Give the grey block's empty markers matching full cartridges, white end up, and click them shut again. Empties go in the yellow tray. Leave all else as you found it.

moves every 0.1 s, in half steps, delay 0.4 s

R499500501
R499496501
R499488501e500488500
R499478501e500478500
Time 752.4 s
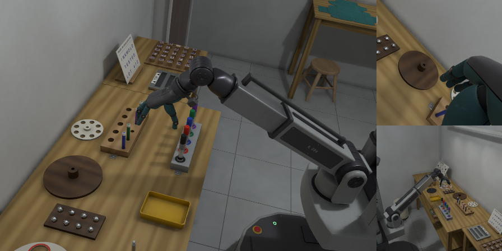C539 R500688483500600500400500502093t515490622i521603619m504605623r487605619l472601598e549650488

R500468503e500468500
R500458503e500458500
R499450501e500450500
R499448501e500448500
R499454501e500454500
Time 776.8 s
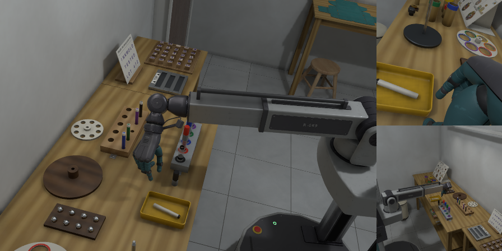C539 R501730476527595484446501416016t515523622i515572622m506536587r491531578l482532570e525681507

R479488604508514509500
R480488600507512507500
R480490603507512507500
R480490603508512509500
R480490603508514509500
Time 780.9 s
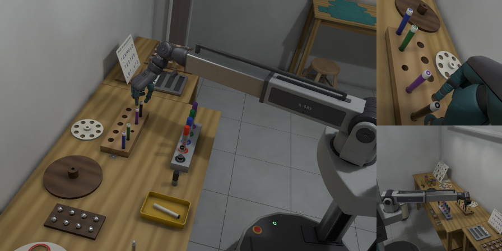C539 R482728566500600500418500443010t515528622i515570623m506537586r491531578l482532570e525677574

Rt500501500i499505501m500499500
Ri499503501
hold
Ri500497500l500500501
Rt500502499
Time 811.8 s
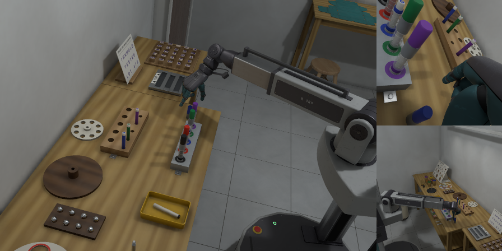C539 R534732581500600500418500443065t515490622i516603619m506537589r491531578l482532570e574680584

R494418448t501503500i500497501
R493436424t501507500i500494502
R493460404t500510500i499491502
R492482394t500511500i500490502
R490494392t500511500i500491502
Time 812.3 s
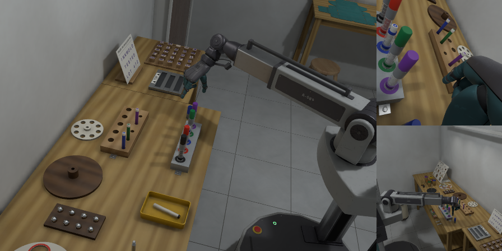C539 R534715575500600500418500443064t515491622i516602619m506536587r491531578l482532570e574666578

R490498392t500511500
R491510399t500510500i500494501
R491530408t500507500i500493501
R492544432t500506500i500490501
R496548465t500504500i500489500
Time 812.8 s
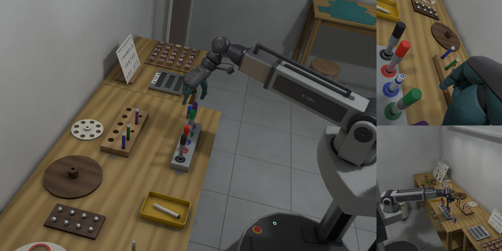C539 R532709547500600500418500443041t515507622i515589622m506536587r491531578l482532570e574661553

R499536490t500504500i500491500
R499516499t500505500
Rt500505500i499500500
Rt500500499i499499500
Rt500500499
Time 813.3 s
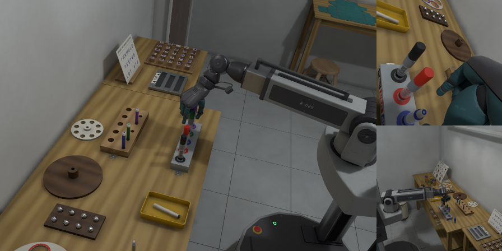C539 R531719532500600500418500443024t515517622i516575623m506536587r491531578l482532570e574669541

Rt500501500i500497500
R499504501i500499500
R499518501
R500532503t500501500i500501500
R499536504
R497534503
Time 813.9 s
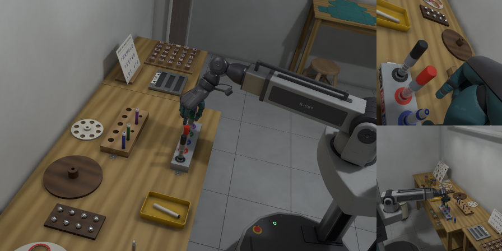C539 R531719532500600500418500443019t515520622i515572623m506536587r491531578l482532570e574670541

R499520501
hold
R499500501
Rt500503500i500494499
Rt499505500i500492499
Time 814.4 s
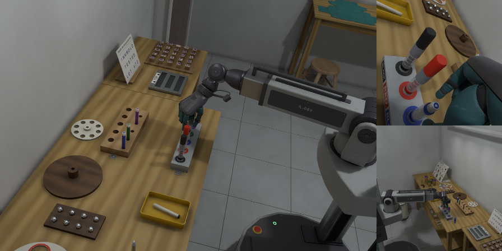C539 R531727533500600500418500443018t515522622i515573623m506536587r491531578l482532570e574676541

Ri500495500
Rt500504500i500499500
Rt500504500i500499500
Rt500504500i500496500
Rt500504500
Rt500505500
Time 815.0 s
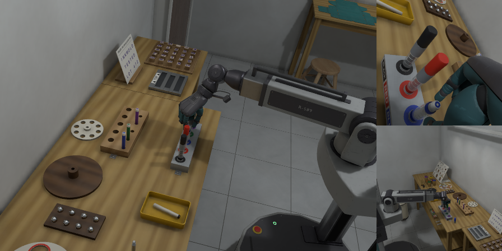C539 R531727533500600500418500443010t515526622i515566623m506536587r491531578l482532570e574676542

Rt500504500i501496499
Rt500504500i500501500
Rt500504500i500502500
Rt500504500i499506501
Rt500504500
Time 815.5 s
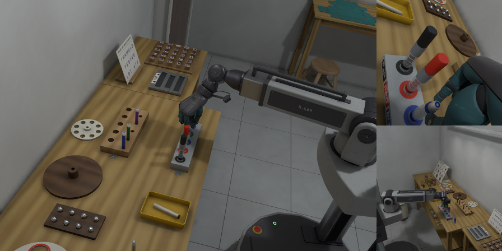C539 R531727533500600500418500443002t515532622i516563622m506536587r491531578l482532570e574676542

Rt500504500
Rt500504498i500496499
Rt501514494i502484497m501499497r500499497l501500498
Rt503525487i504473492m501498496r500499496l501499496
Rt505531482i506468487m500498496r500499496l502499496
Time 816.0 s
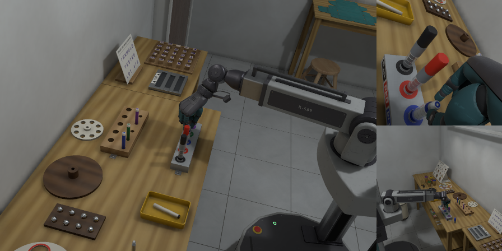C539 R531727533500600500418500443000t515537622i515568623m506536587r491531578l482532570e574676542

Rm500498496r500499496l502499496
Rm500498496r500499496l502500496
R500492500m500498496r500499496l501499496
R500476500m500498496r500499496l501499496
R500458500m500499496r500499496l500500497
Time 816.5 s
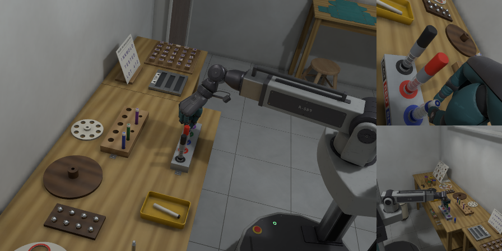C539 R531728533500600500418500443000t516541621i516562622m506535584r492530574l483531565e574676542

R500444500t504530482m501499496r500499496l500500498
R499432501m501499496r500499496l500500498
R497432500m500499496r500500496l500501498
R499432499m500499496r500500496
R500432500m500499496
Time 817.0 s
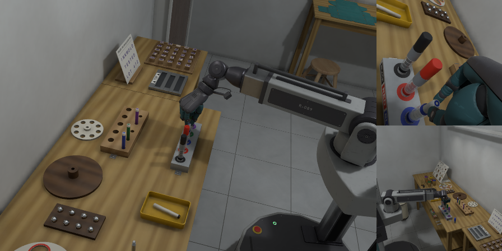C539 R531721533500600500418500443000t516541621i516562622m506534580r492529569l483530559e574671541

R500422500m500499496r500500497
R499406499m500499496
R495408480497496497500m500499496
R487434449492490491500
R478460421489486486500
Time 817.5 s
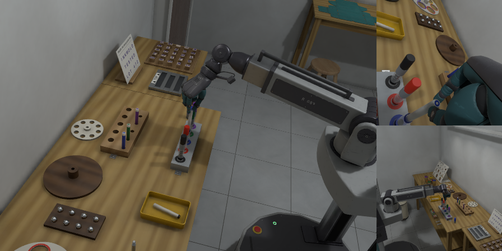C539 R531702533500600500418500443000t515541621i516562622m507533575r492528565l483531557e574656542

R473482403486484483500
R472496396485482484500
R472504394483482483500
R472504394483482483500
R473502392483482483500
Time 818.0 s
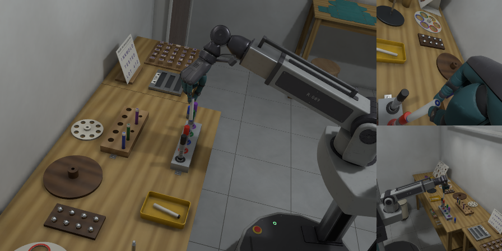C539 R528686517509599494424503435000t515541621i516562622m507532571r492528564l483531557e565642533

R475502394485482484500
R473504392485482484500
R472506394483482483500
R472508394483482483500
R473522398485484484500
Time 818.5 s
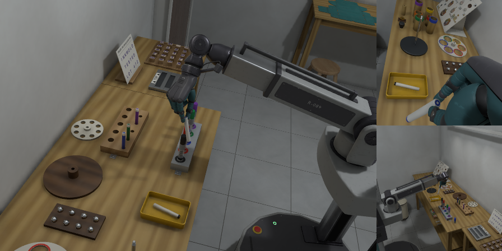C539 R522686487526595484436504423000t515541621i516562622m507532571r492528564l483531557e548644516

R476542403485486484500
R480566422486488488500
R485588445490492493500
R492602469493496496500
R496608487496498499500
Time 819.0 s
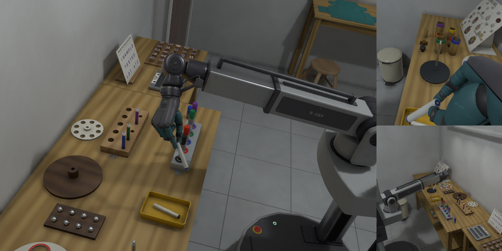C539 R516690459544587477450502413000t515541621i516562622m507532571r492528564l483531557e530652496

R497594497
R499570501
R500542503
R500518503
hold
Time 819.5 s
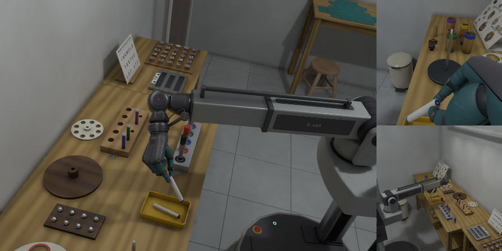C539 R514716450549584475455500411000t515541621i516562622m507532571r492528564l483531557e524676490

hold
hold
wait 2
R500498503
hold
hold
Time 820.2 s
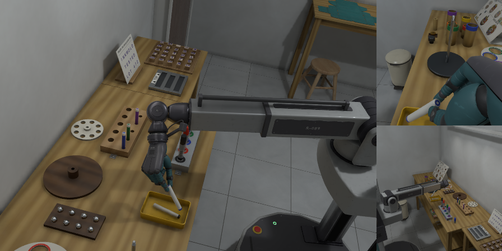C539 R514721450548584475454499411000t515541621i516562622m507532571r492528564l483531557e525680490

hold
R503508494504500507500t503522489i504476492m500500499l501500500
R507516487508500514500t503517492i503482495
R512522483510500519500t502513494i502486496
R512526483511500520500t502510496i501488497
R509528486508500517500t501508497i501490498
R504528493504500510500t501507497i501492498
R491524503t501506498i501493499
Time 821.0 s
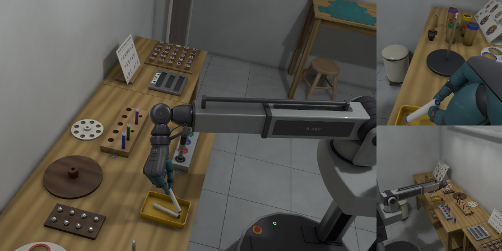C539 R515725448541589479454500411000t515541621i516563622m507532570r492528564l483531556e530680487

R480518511t501506498i501494499
R473516515t501506498i501495499
R473518515i500496499
R477522514t501506498l500500501
R479524512t501508498i501493499m500500501r499501499
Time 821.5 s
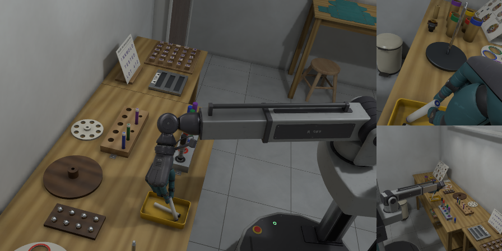C539 R515731446533593483454500411000t515539621i516563622m507532570r492528564l483531556e533684484

R480524511l501500502
R480526511t501507498l501500502
R483528511m500500501
R486530508r500500499
R487528507
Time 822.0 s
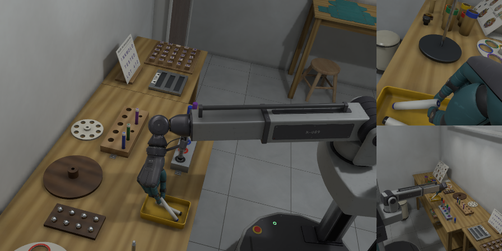C539 R508737450534593483454500411000t516540622i516563622m507532571r492529564l483531557e526689487

R490526507t500506498i500496499r500500499
R496516504t500502500i500499500l500500501
Rt500499500i500501500r500500499l500500499
Rl500500499
R499500501t500499499i500501500
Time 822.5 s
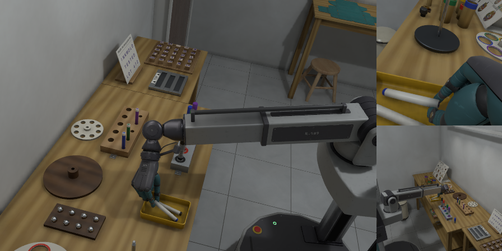C539 R505745452534593483454500411000t516540622i516562622m507532571r492529565l483531557e522696489

Ri500501500l500500501
Rt500497500i499503501
Rt500492500i499506500m500501503r500500503l500500502
Rt500491500m500502506l501499506
Ri500502500m500501506r499501509l500501510
